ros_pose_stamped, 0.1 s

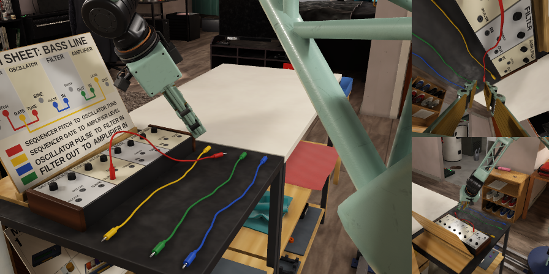R 722 524 948, 51 -21 -84, 65 73 22, 24. Camera -61 94 1298, 82 42 -40, 45 -90 -2
pose: {position: {x: 0.7222, y: 0.5242, z: 0.9475}, orientation: {x: 0.370, y: 0.884, z: 0.004, w: 0.287}}
gripper: {position: 0.0245}

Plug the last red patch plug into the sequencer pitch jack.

pose: {position: {x: 0.7695, y: 0.5187, z: 0.9265}, orientation: {x: 0.330, y: 0.868, z: -0.067, w: 0.364}}
